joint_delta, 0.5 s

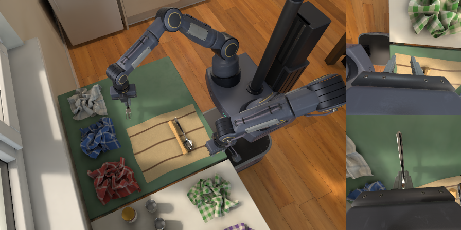R joints -1 50 13 62 -31 75 -52, 604 -174 856, 0 0 -100, -95 32 0, 6. L joints 13 7 17 120 -26 58 -73, 353 239 880, 0 0 -100, 100 -3 0, 40. Torso joints 405. Base. Camera 651 490 1867, -19 -44 -88, -90 44 -3

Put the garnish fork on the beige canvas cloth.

R417452519609501483568494
